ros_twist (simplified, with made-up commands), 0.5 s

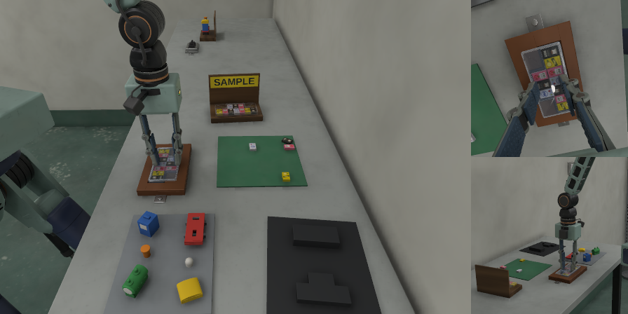R 341 204 845, 1 1 -100, -95 -32 -1, 37. Camera 661 -300 1272, -24 76 -60, 95 30 0

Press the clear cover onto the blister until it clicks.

twist: {linear: {x: 0.000, y: 0.000, z: -0.018}, angular: {x: 0.00, y: 0.00, z: 0.00}}
gripper: {position: 0.035}
